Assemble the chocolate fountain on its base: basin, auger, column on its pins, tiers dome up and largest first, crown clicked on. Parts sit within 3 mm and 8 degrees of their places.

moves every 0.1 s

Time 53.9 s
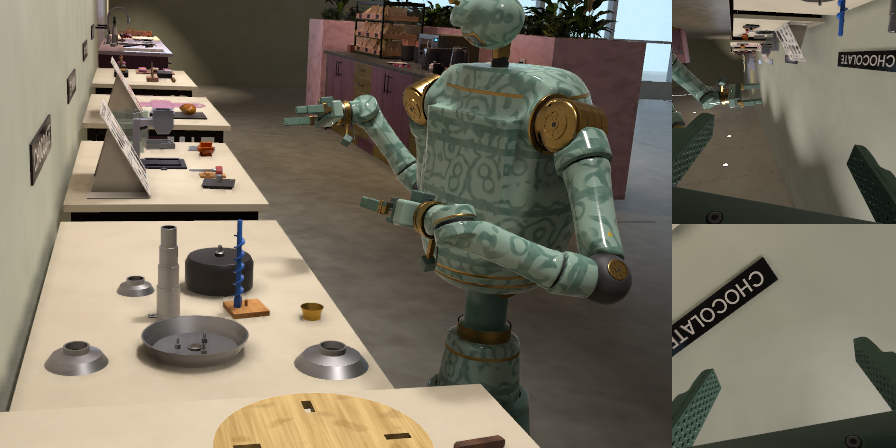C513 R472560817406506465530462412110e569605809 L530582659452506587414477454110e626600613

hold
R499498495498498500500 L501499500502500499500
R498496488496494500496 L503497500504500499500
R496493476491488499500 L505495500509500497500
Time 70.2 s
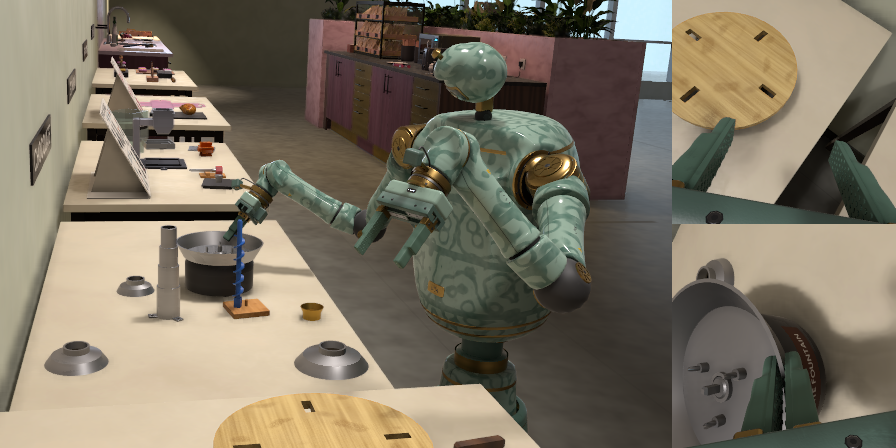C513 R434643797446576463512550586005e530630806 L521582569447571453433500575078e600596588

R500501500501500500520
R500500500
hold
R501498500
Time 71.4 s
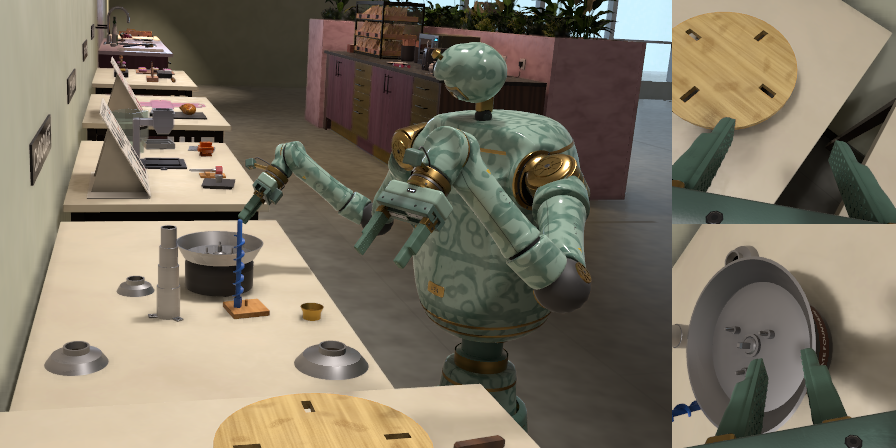C513 R444629796446575462502546589029e535626813 L521582569447571453433500575078e600596588

R506488465505485507500e497501498
R506488464505485507500e496501497
R506487463506485507500e494500497
R507487463506484507503e492499497
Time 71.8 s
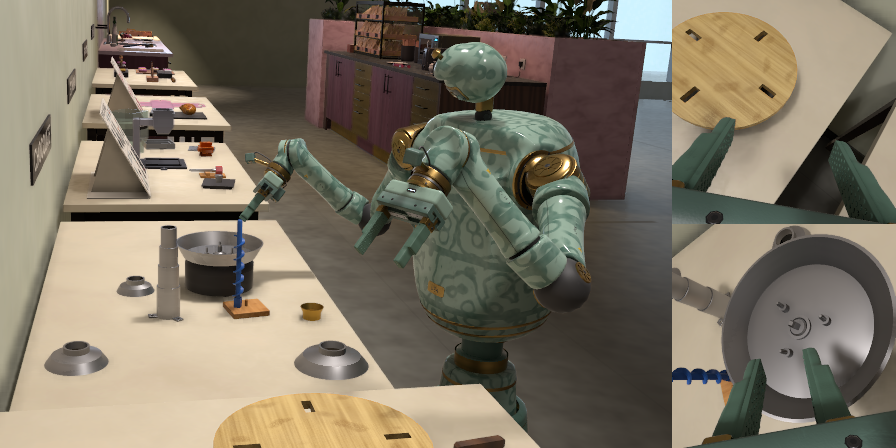C513 R447623778447573456474536590035e533627812 L521582569447571453433500575078e600596588

R507487463505484507500e490499498
R507488463505485507500e489498498
R507488463505485507500e487497498
R507487464505484507504e485495497
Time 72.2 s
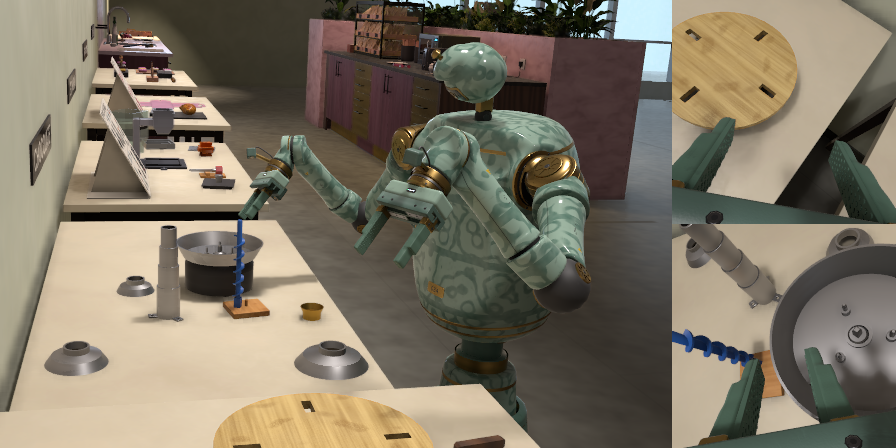C513 R450618762451571450451524584039e528626811 L521582569447571453433500575078e600596588

R507487464505485507500e483495496
R507488464505485508500e483494496
R507488463506484508500e480492495
R507488464505485507503e478491493
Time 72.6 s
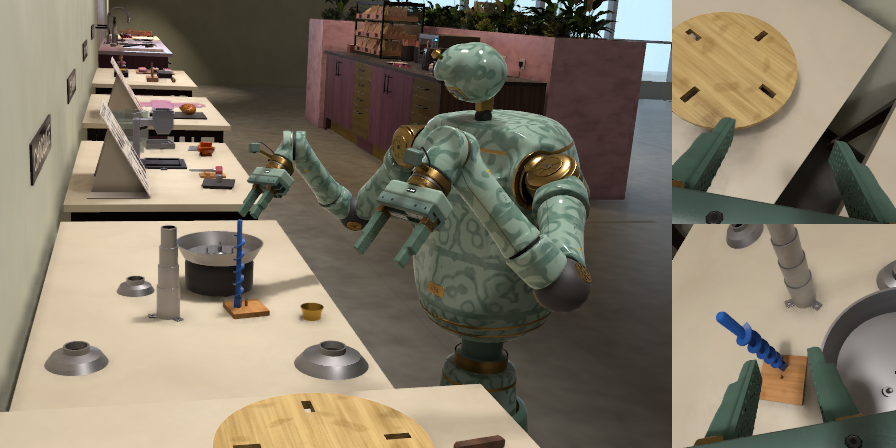C513 R452612745455571446430510571042e520623810 L521582569447571453433500575078e600596588

R506488467505486506500e478492493
R505490471504488505500
R504492480503491504500
R503495488501495503500
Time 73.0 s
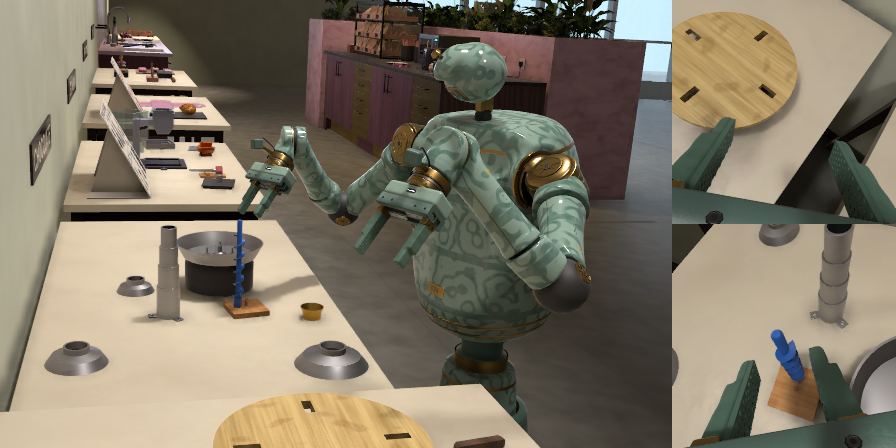C513 R454609734458571443420501560042e511619807 L521582569447571453433500575078e600596588

hold
R501499499500499500500
hold
hold
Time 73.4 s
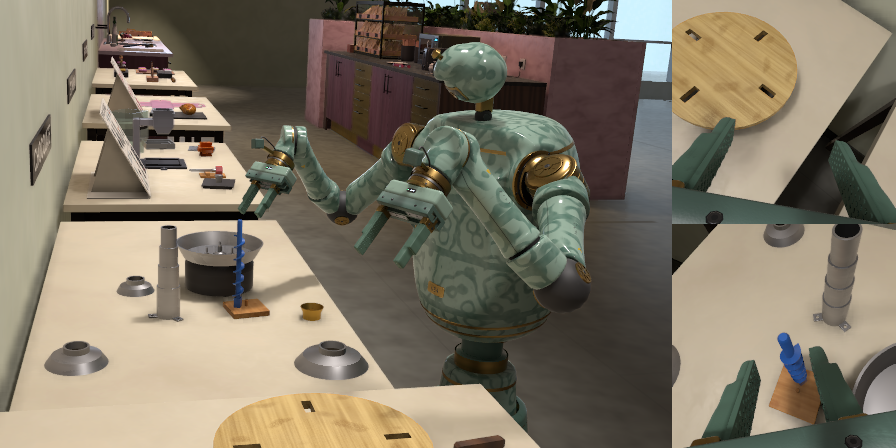C513 R455608734459571443419500558042e510618807 L521582569447571453433500575078e600596588

R498502498
R496506495
R494509493
R493510491
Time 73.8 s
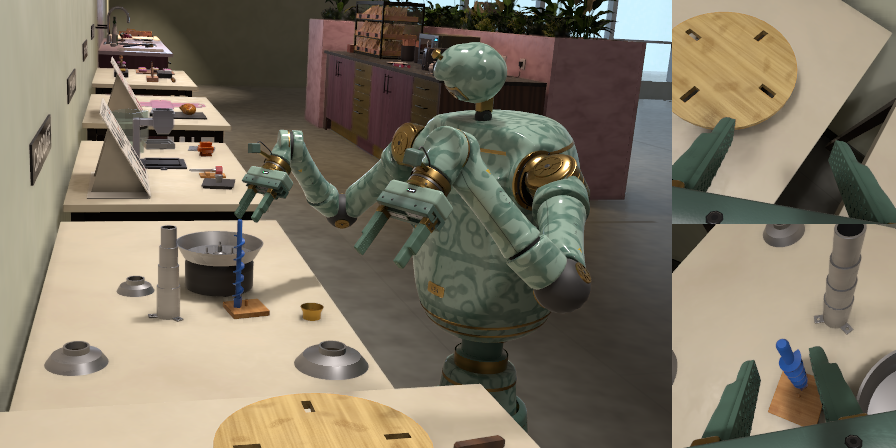C513 R452611731459571443419500558042e510620804 L521582569447571453433500575078e600596588

R493510491e501511486
R494509493
R495508493
R495508493
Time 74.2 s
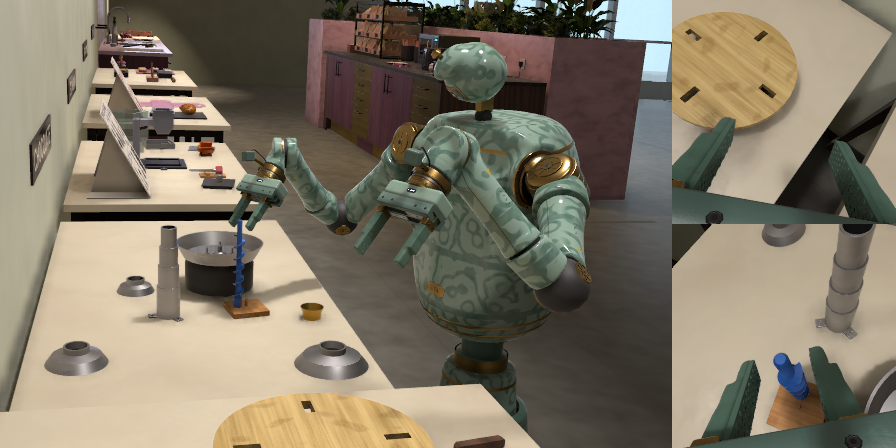C513 R450616728459571443419500558042e510624799 L521582569447571453433500575078e600596588

R496507494
R497506495
R498503498
hold
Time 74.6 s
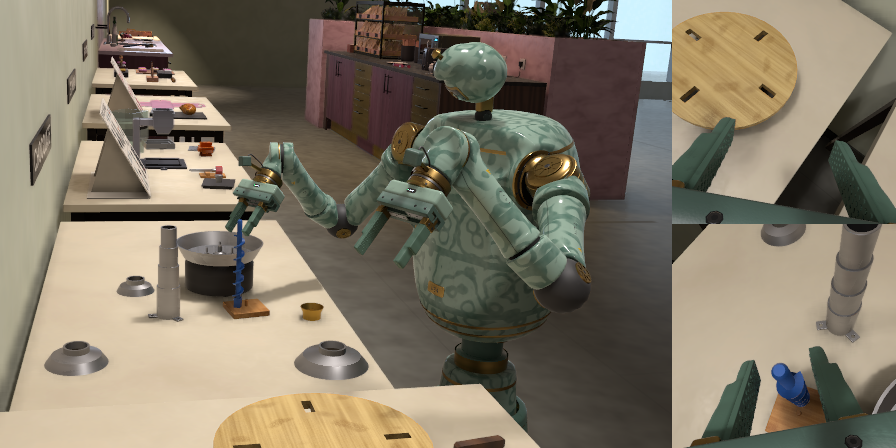C513 R448618726459571443419500558042e510625797 L521582569447571453433500575078e600596588

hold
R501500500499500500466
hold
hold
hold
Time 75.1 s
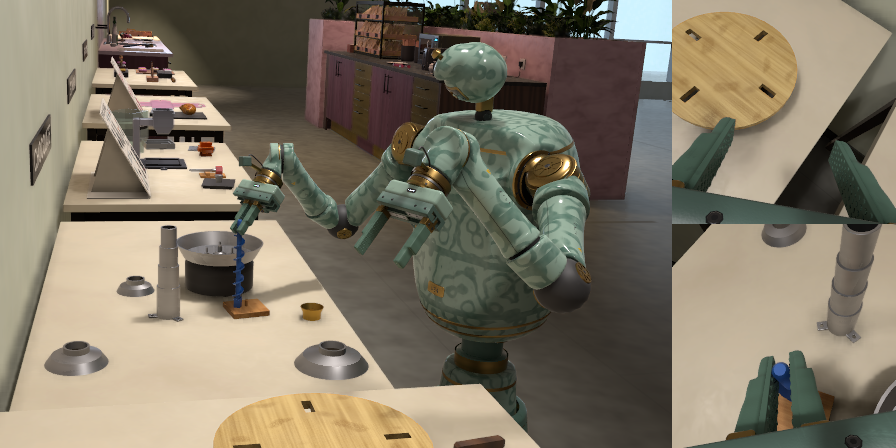C513 R448618726459571442419501558011e511626797 L521582569447571453433500575078e600596588

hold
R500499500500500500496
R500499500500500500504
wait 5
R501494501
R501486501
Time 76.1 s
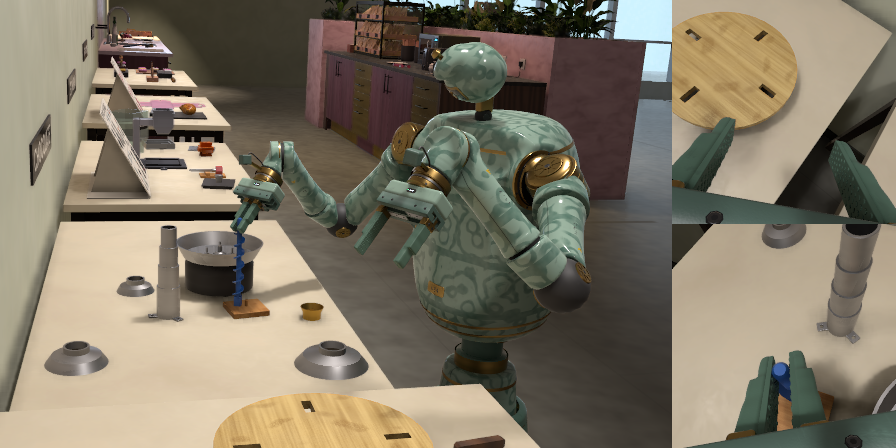C513 R448616726459571442419501558011e510625797 L521582569447571453433500575078e600596588

R500475500e483484504
R500464500e477476505
R499457503500501500500e474468509
R497455508500503500500e476464511
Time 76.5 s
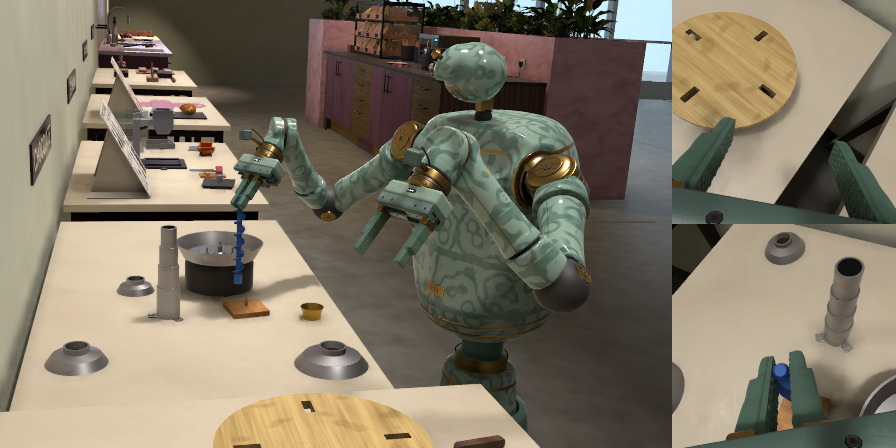C513 R448603726458571443419500559011e501615800 L521582569447571453433500575078e600596588

R494456516500504500500e481463515
R490458525500506500500e488465518
R486467535500507500500e497473520
R484477542500507500500e505483520
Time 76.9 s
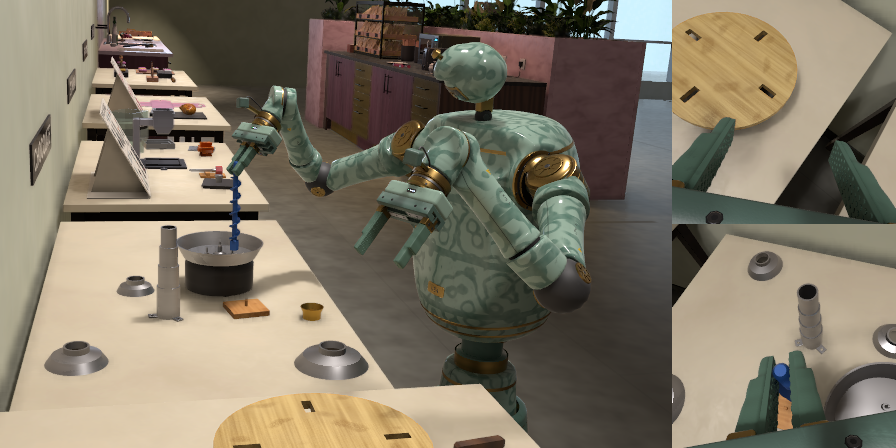C513 R443584739453571447426501567011e496600807 L521582569447571453433500575078e600596588

R482488547500506500500e511493519
R481496549500506500500e512500514
R481500548500506500500e511504510
R482500545501506500500e508503507
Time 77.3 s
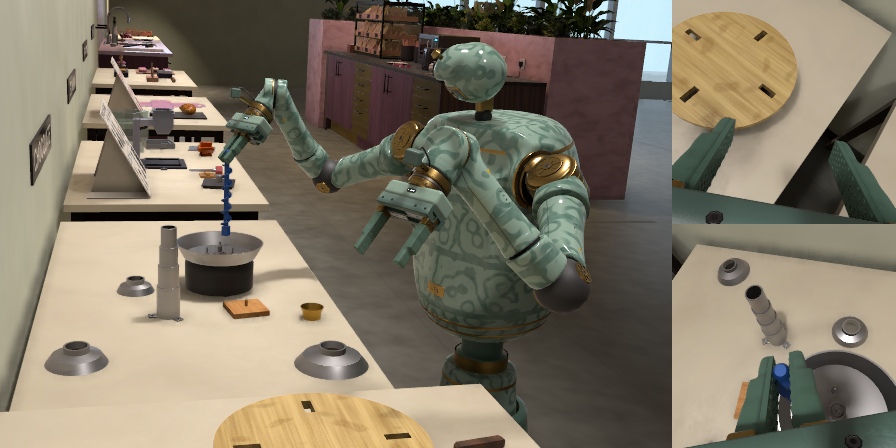C513 R435582760449571451431501573011e500599814 L521582569447571453434500575078e600596588

R486500536501505501500
R490502526501504501500
R494510516
R497516508500501500500
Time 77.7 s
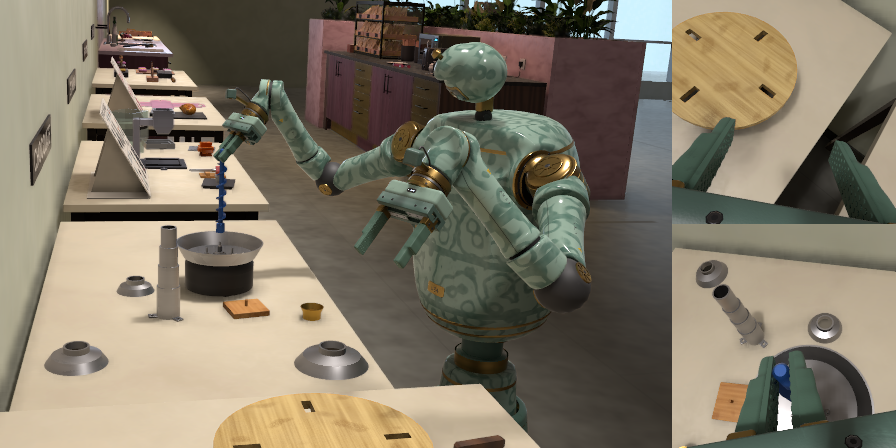C513 R431585770447571453435501576011e502601815 L521582569447571453433500575078e600596588

R499517503
R500514501
R501508501
hold
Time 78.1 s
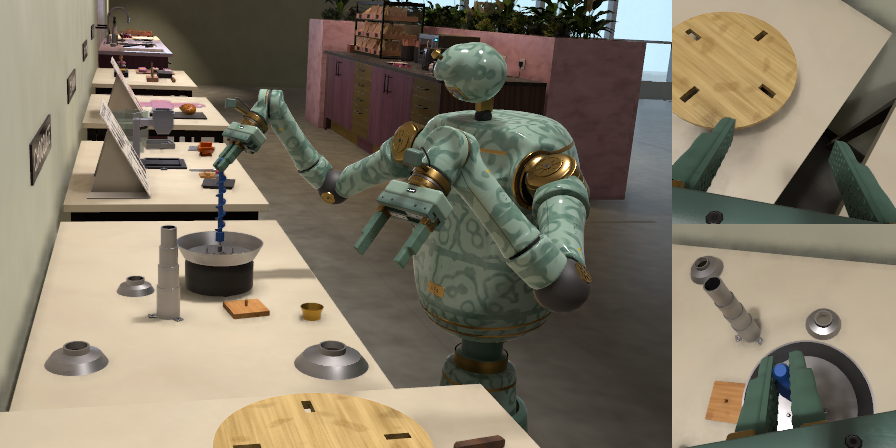C513 R431590771446571454435501576011e505606813 L521582569447571453433500575078e600596588

hold
hold
hold
R500499500
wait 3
R501501500
R501503500501500500500
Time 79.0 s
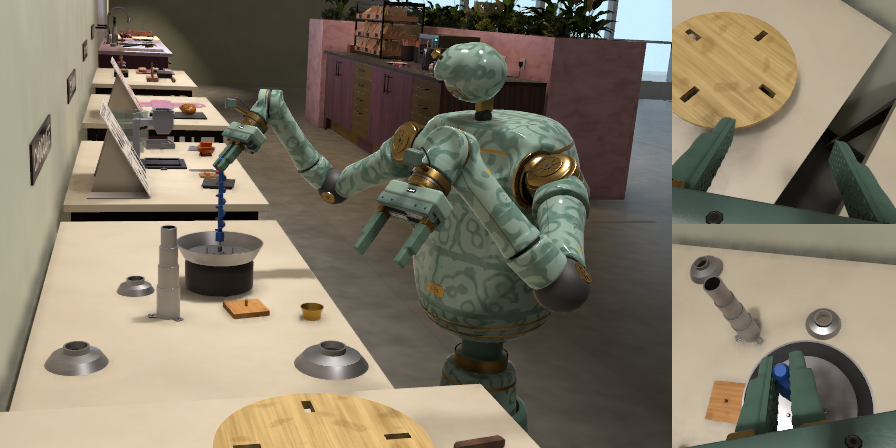C513 R431590771447571454435501576011e505606813 L521582569447571453433500575078e600596588

R500504500
R500505500e500506495
R500505501
R500505501
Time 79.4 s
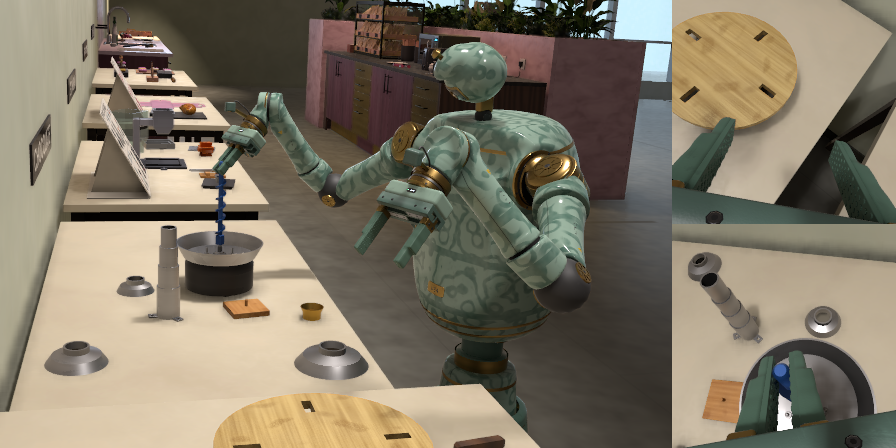C513 R431592771447571454435500576011e505608811 L521582569447571453433500575078e600596588

R501504500
R501504500
R500504500
R500505500
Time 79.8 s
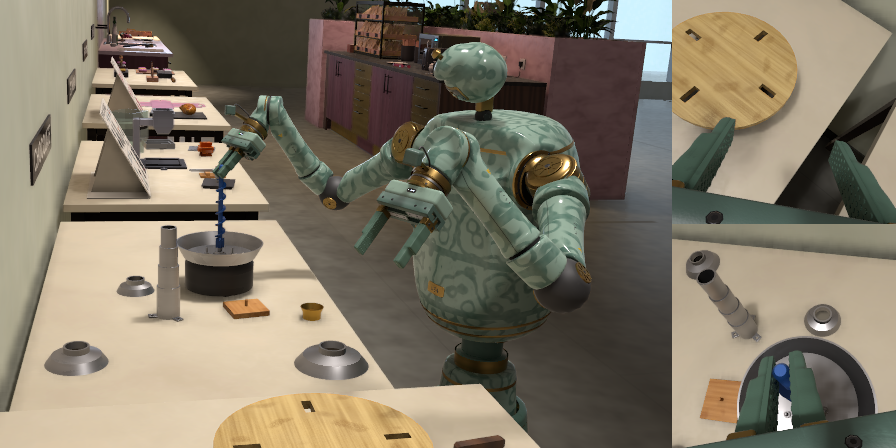C513 R431594771447571454435500576011e506610811 L521582569447571453433500575078e600596588

R501505500
R501504500
R500504500
R500503500
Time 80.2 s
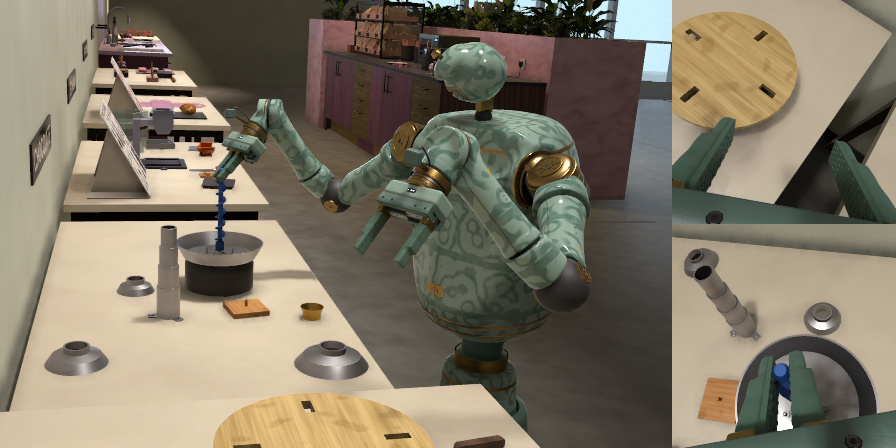C513 R431596771447571454435500576011e506611810 L521582569447571453433500575078e600596588

hold
R501500500
hold
hold
R500499501500500500531
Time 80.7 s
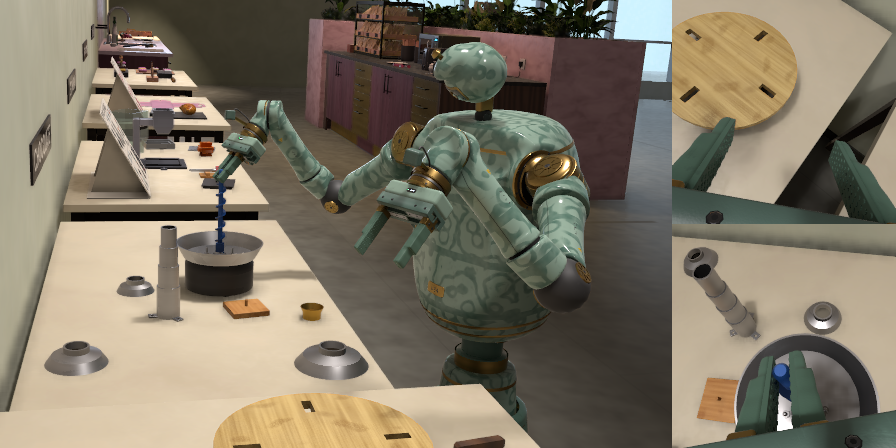C513 R431597771447571454435500576011e507612810 L521582569447571453433500575078e600596588

hold
hold
R501498500
R504495502
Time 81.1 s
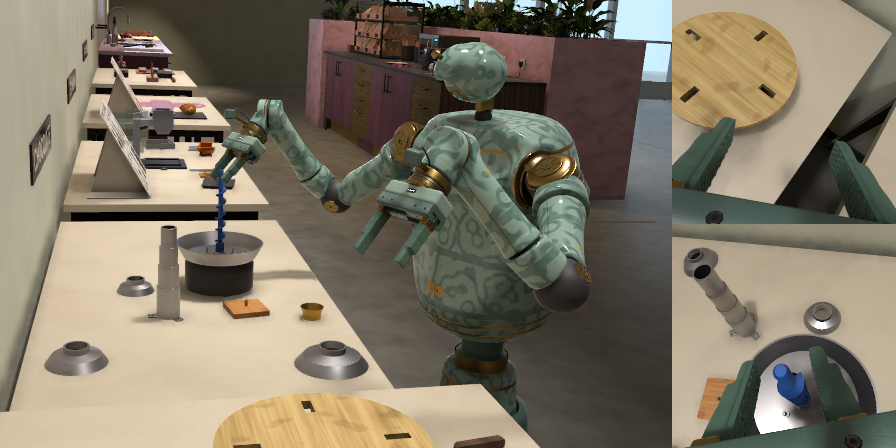C513 R431596771447571454435500576042e506611810 L521582569447571453433500575078e600596588

R507491505
R512484510
R514479511500501500505e503487514
R509482505500502500500
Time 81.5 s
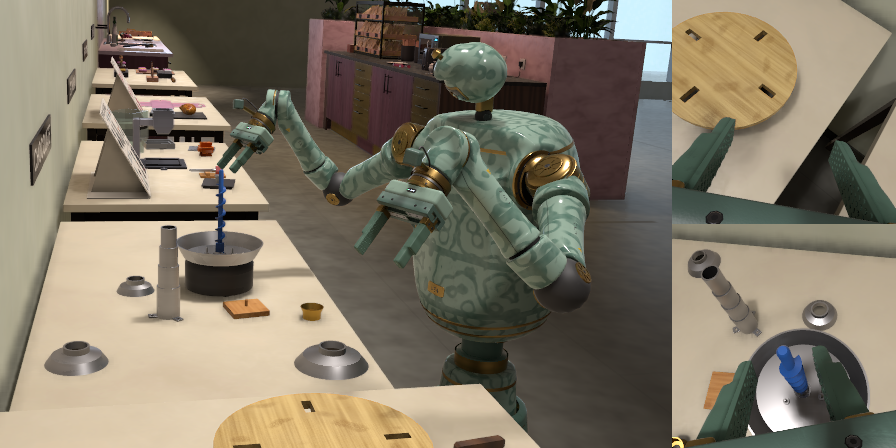C513 R436589775446571455436500577047e508607815 L521582569447571453433500575078e600596588

R500487496500503500500
R489493484499505500500
R481500474499507501505e484495488
R476505465500510501500e481499481
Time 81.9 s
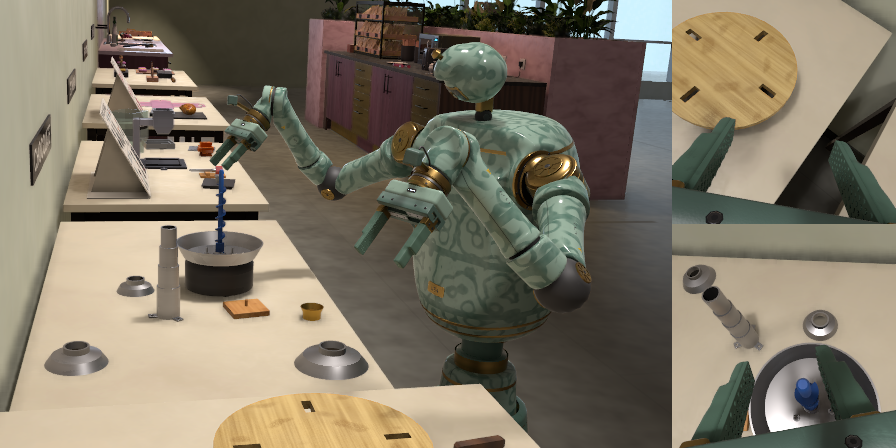C513 R430588767442571460443500582052e504604814 L521582569447571453433500575078e600596588

R475508459499511501504e479501475
R478512457499512502500e480506470
R481516457499512502503e483511466
R485520457499512502500e487515464
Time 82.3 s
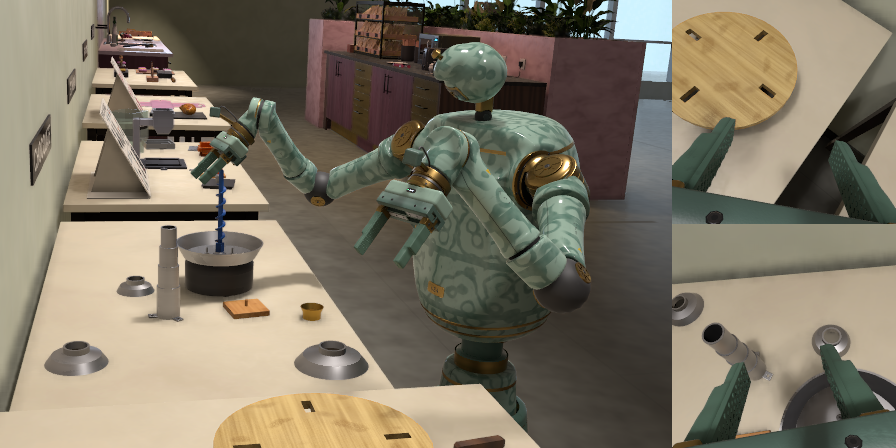C513 R420594748434570471459500591059e495605802 L521582569447571453433500575078e600596588

R489524458499512502503e491517463
R493528459499513501500e496519463
R497530461499512501503e499519464
R501532462499512502500
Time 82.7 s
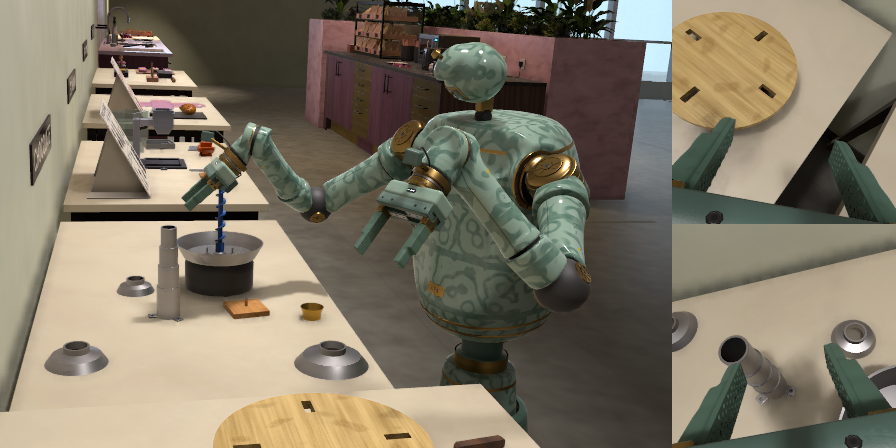C513 R418606731429568483477500597065e493613786 L521582569447571453433500575078e600596588

R503534465499511501500
R505532469500510501500
R506528475500508501503
R505520483499506501500
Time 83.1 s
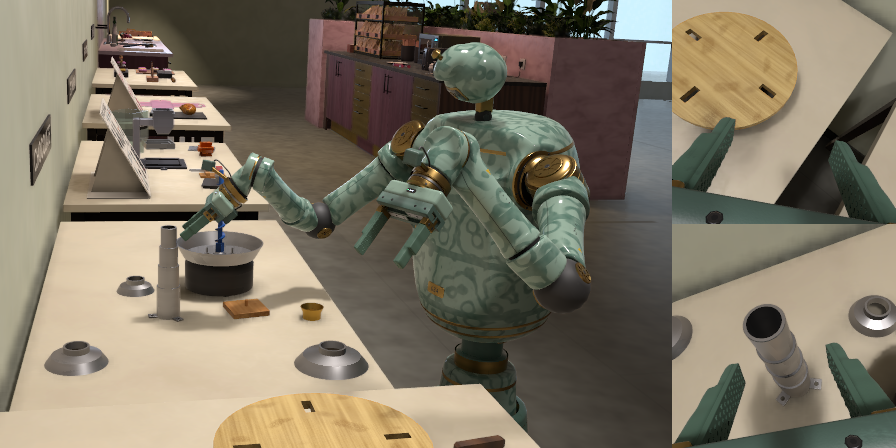C513 R419620718426567493491500600068e495620774 L521582569447571453433500575078e600596588

R503512490
R502505495500501500500
hold
hold
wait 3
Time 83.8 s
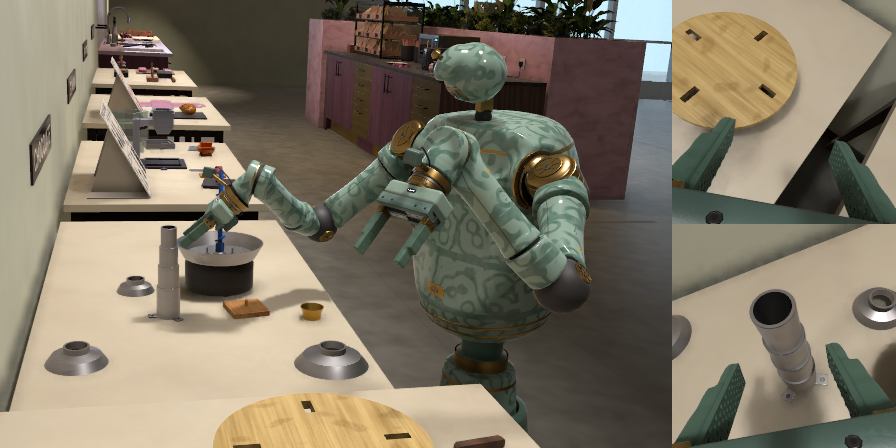C513 R420622716426567495493500600068e496621771 L521582569447571453433500575078e600596588

R500500501
hold
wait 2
R497503501
R492507501
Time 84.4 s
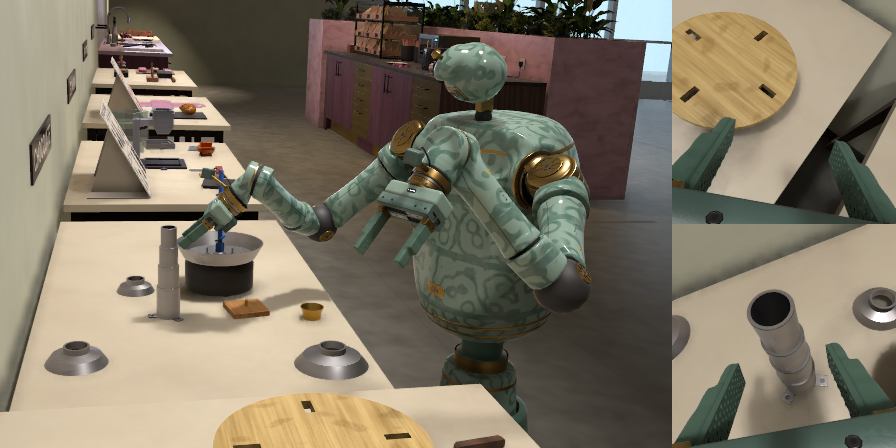C513 R419623717426567495493500600068e496621772 L521582569447571453433500575078e600596588

R487511500
R484513499
R484513499
R485513499
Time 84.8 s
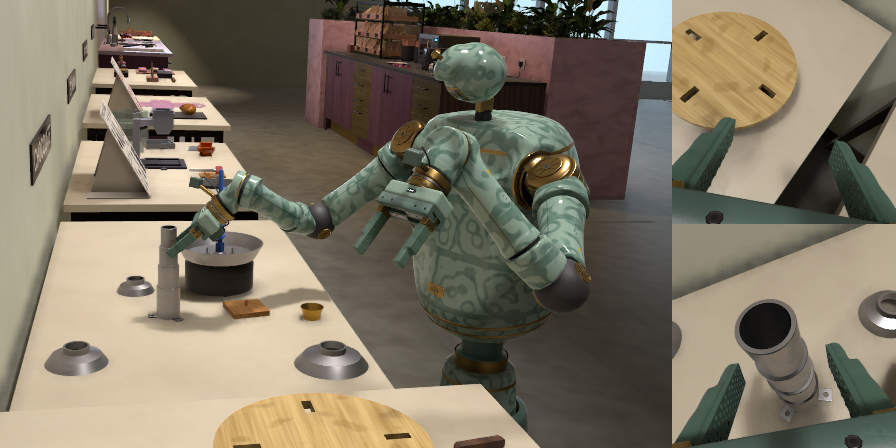C513 R412629716426567495493500600068e495620772 L521582569447571453433500575078e600596588

R488511499
R492508500
R496503500
R499500500
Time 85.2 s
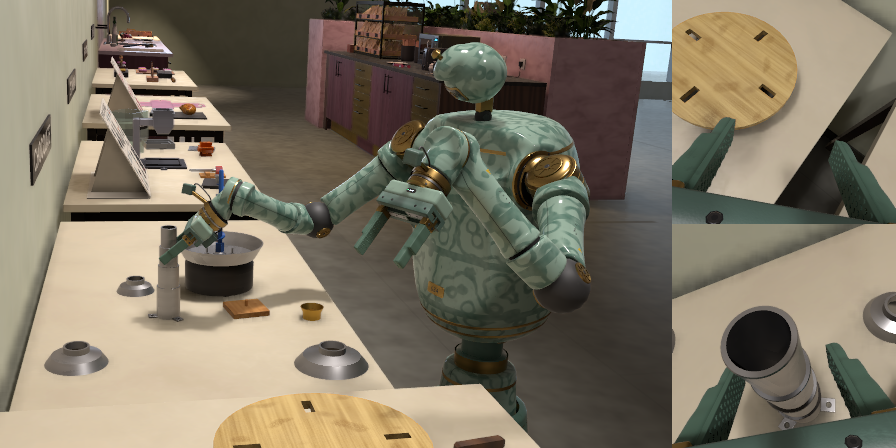C513 R408632716426567495493500600068e494619771 L521582569447571453433500575078e600596588

hold
R501500500500500500468
hold
hold
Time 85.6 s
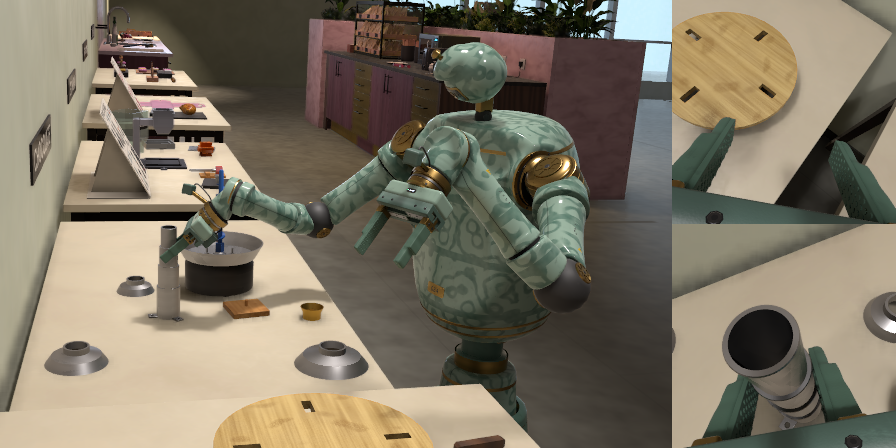C513 R408632716426567495493500600041e494619771 L521582569447571453433500575078e600596588

R500499501
hold
R500499501500500500493
hold
R500499500500500501504
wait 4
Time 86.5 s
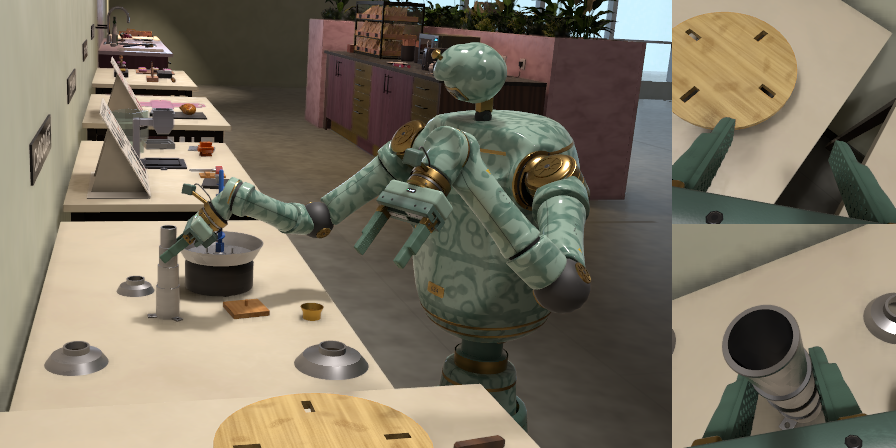C513 R408632716426567495493500600041e494619771 L521582569447571453433500575078e600596588

R501494500
R501486501
R500474501e493491498
R499464503
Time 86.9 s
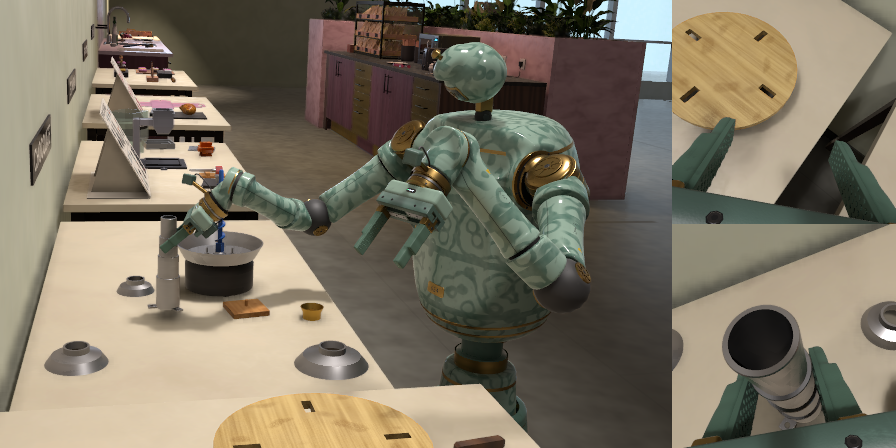C513 R408624717426567495493500600041e493617771 L521582569447571453433500575078e600596588

R498456508500499500500
R497453511500497500500
R496451514500497501500
R496450516501497501500
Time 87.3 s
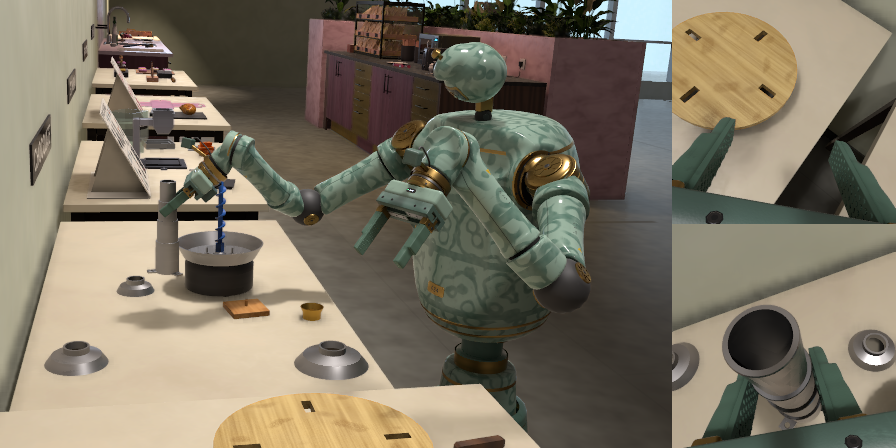C513 R407607721426567492489500599041e488611770 L521582569447571453433500575078e600596588

R496451517501497501500e486477502
R496452517500497501500e487476503
R497452518500497500500e488476501
R499452520501497500500
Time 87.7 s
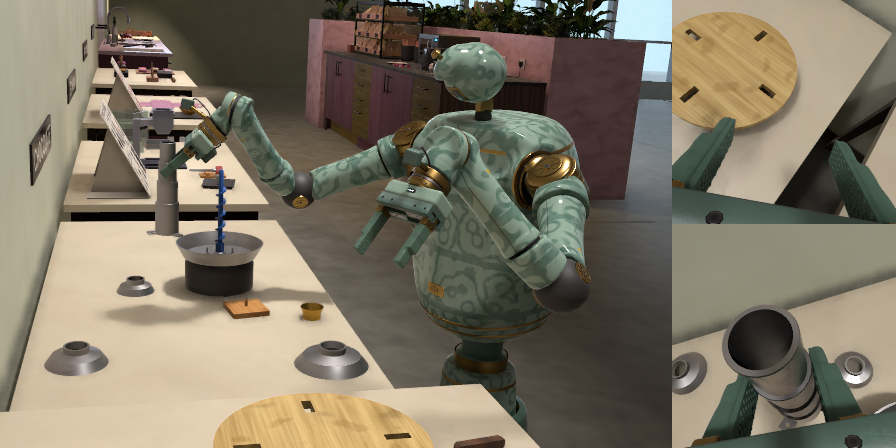C513 R405583729427567489484499599041e482600770 L521582569447571453433500575078e600596588

R501453521501497501500
R503454522500497501500
R506455525500496500500
R509457527500496500500
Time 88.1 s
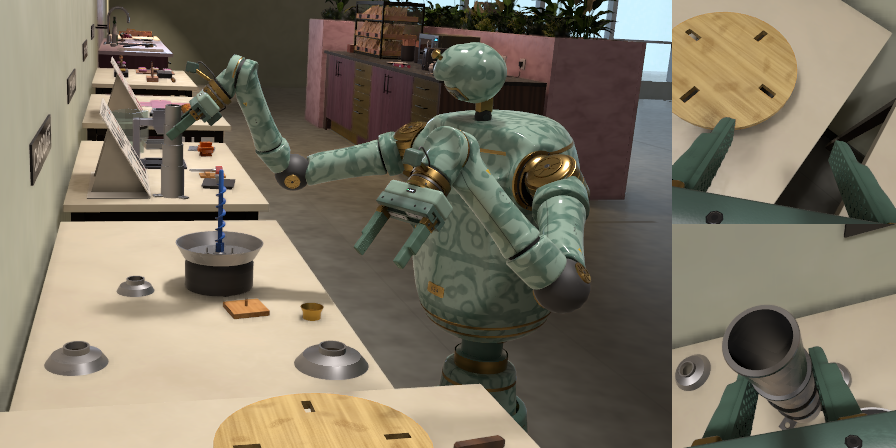C513 R407563740427567485478498598041e478589771 L521582569447571453433500575078e600596588

R512460529500496501500
R515462530501496501500e499473529
R520467533500495500500e505470550
R525474536500495499500e512471559
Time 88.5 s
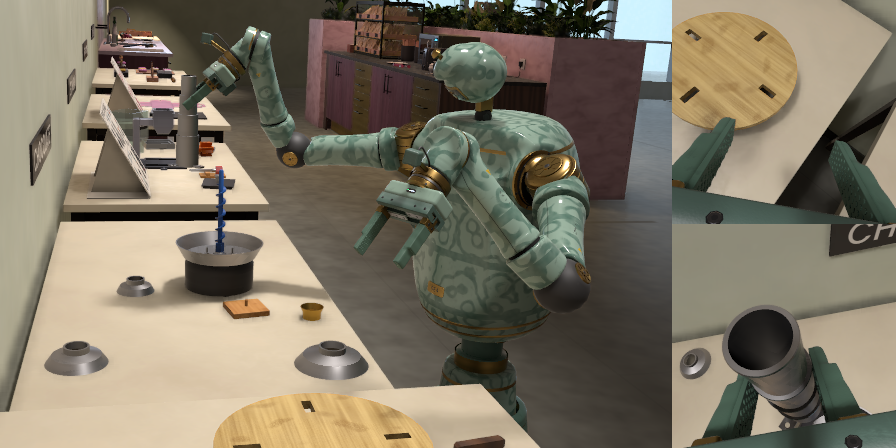C513 R414548753428567480472498596041e478577784 L521582569447571453433500575078e600596588

R529482537499494499500e520478561
R531489536499494499500e524487555
R529494531499495499500e523495543
R524500525499496499500e520500532
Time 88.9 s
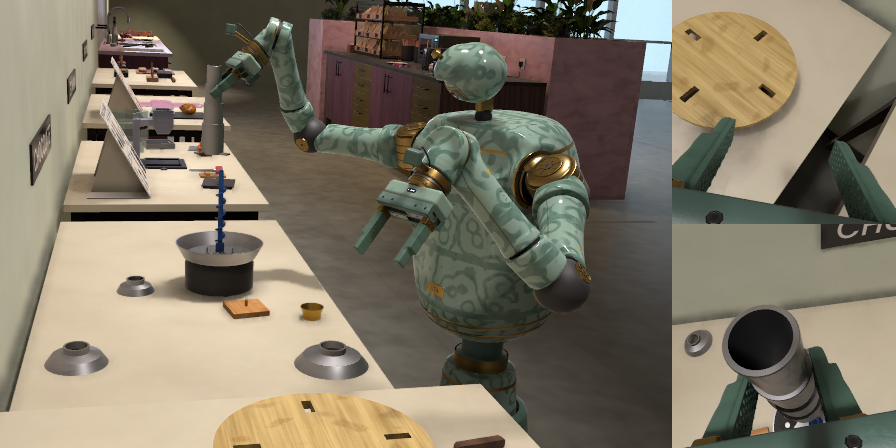C513 R427544768430567474464500593041e487571807 L521582569447571453434500575078e600596588

R516510517
R510517510500499500500
R505517505500499500500
R502513502
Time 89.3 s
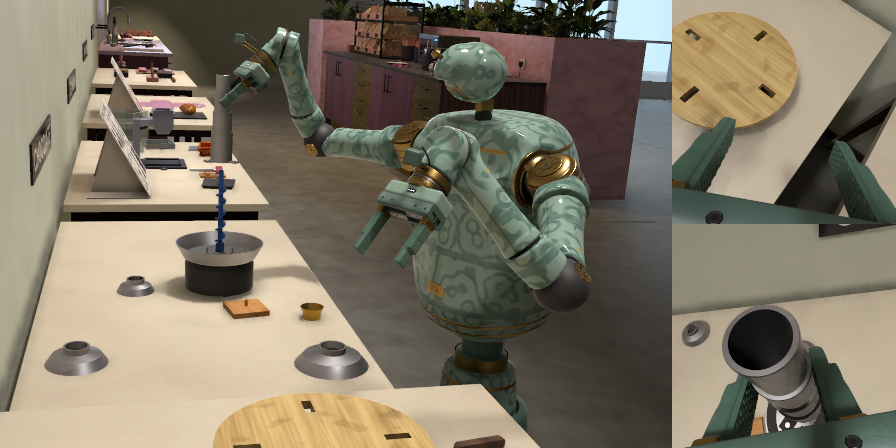C513 R430550772431567472462500593041e494575815 L521582569447571453433500575078e600596588

R501507500
hold
hold
R500505501
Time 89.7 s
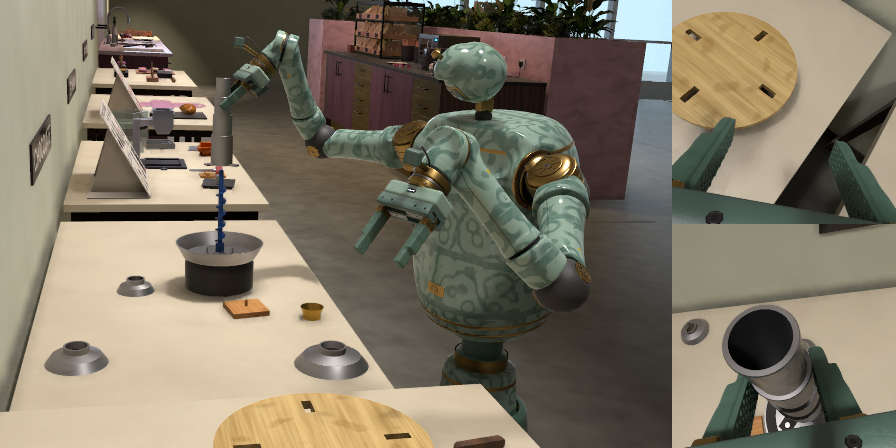C513 R430552772431567472462500593041e494576816 L521582569447571453433500575078e600596588

R500510501
R501515500
R501518500e503516500
R501520500500500499500e502521497
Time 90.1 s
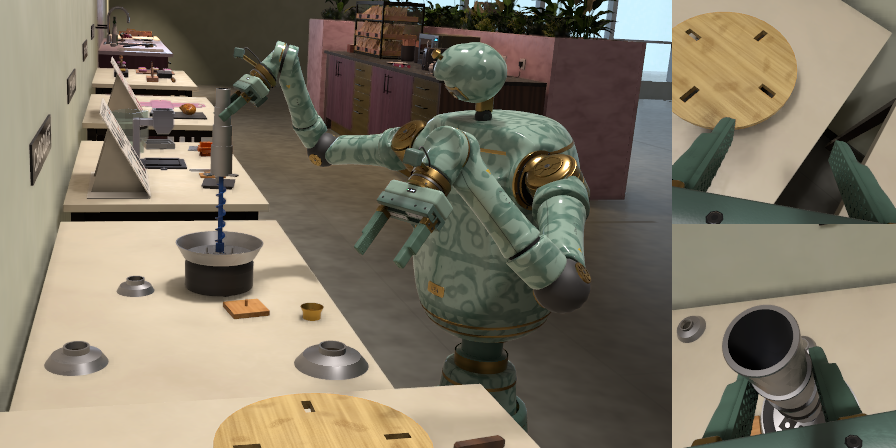C513 R430559772431567472462500593041e496581817 L521582569447571453433500575078e600596588

R500520500e503520497
R500520500
R501521501
R501524501
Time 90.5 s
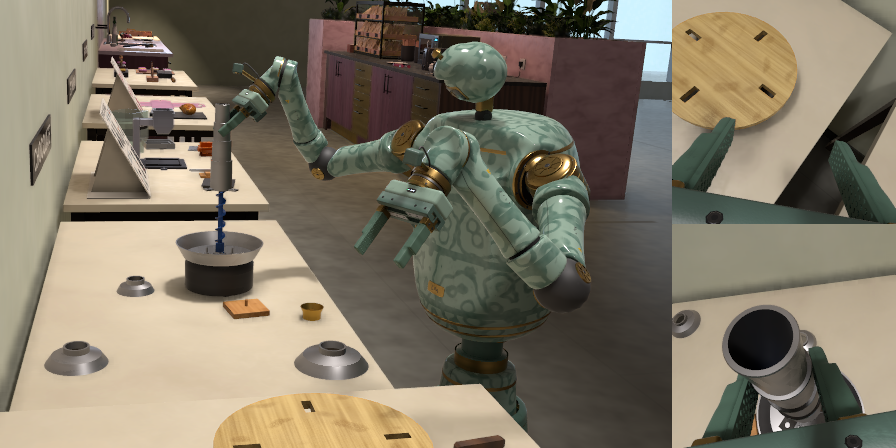C513 R430569772432567472462500593041e498590815 L521582569447571453433500575078e600596588

R501529500e506532490
R501534500e507538485
R501538501500501500500
R501539500
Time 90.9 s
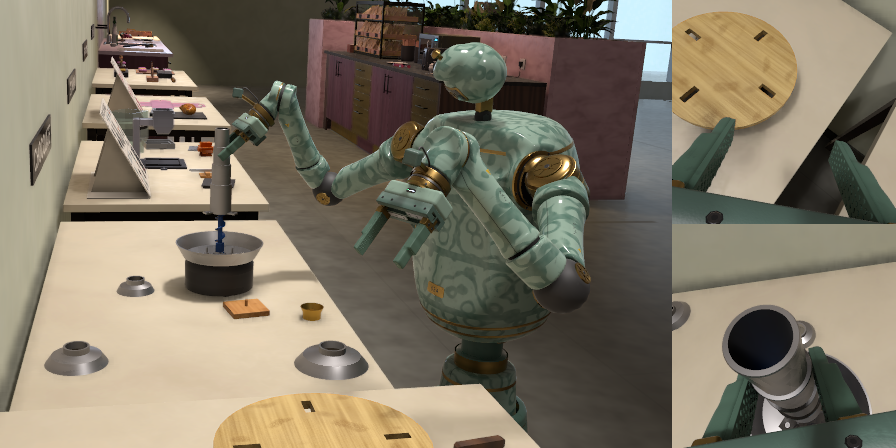C513 R430585772431567472463501593041e501606809 L521582569447571453433500575078e600596588

R501538500e515537479
R500536501e515534478
R500532500e515528481
R501523500
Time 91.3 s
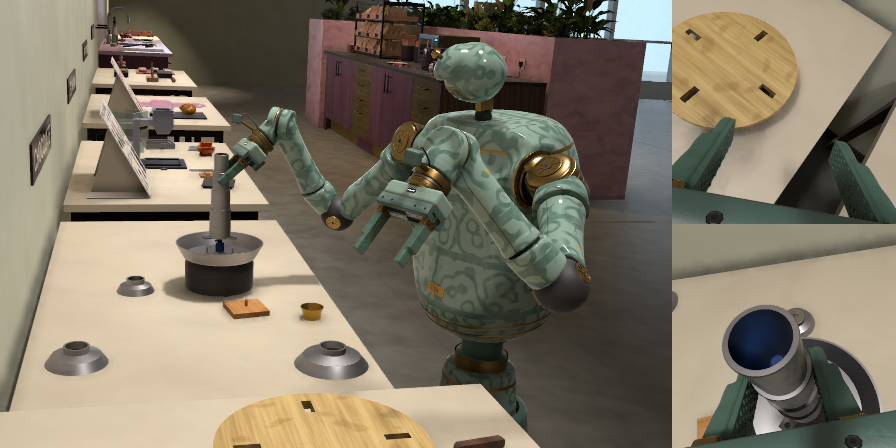C513 R430599772431567472463501593041e508621800 L521582569447571453433500575078e600596588

R501514500
R501509500
R501509500
R500508500
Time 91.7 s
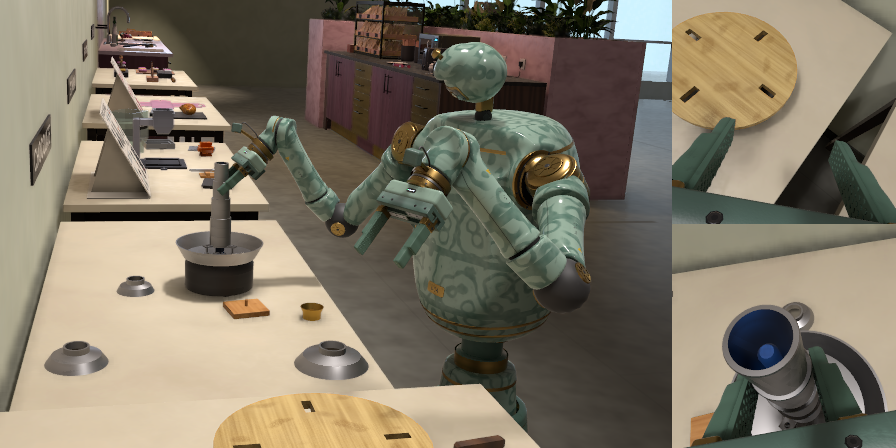C513 R430605772432567472463501593041e511625798 L521582569447571453433500575078e600596588

R500507500
R501507501
R501506501
hold
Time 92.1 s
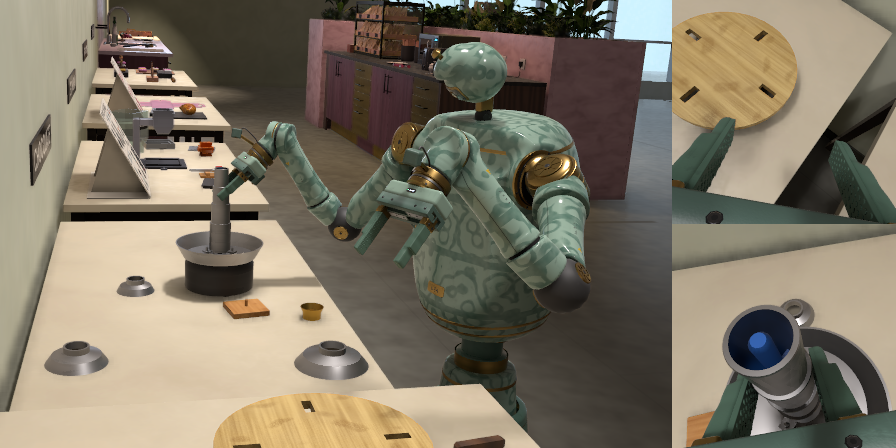C513 R430608772432567472463501593041e513627796 L521582569447571453433500575078e600596588

hold
R500500501
hold
R500500501500500500527
hold
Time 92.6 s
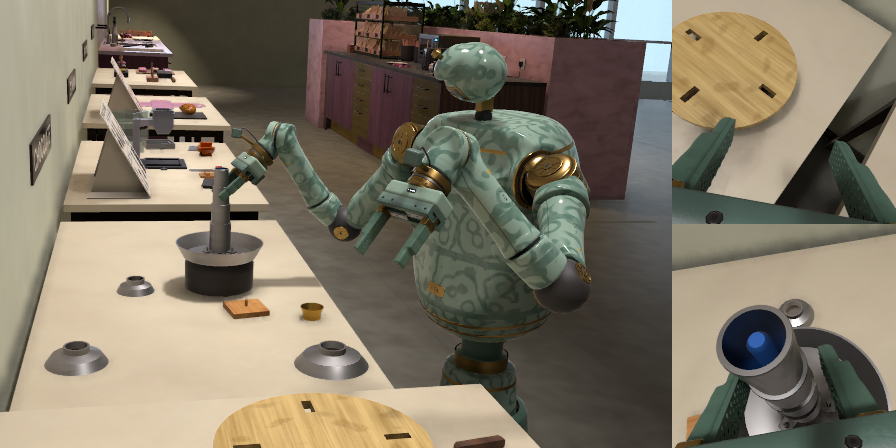C513 R430608772432567472463501593068e513627796 L521582569447571453433500575078e600596588

R500499500
hold
R502498500e499501498
R505495502
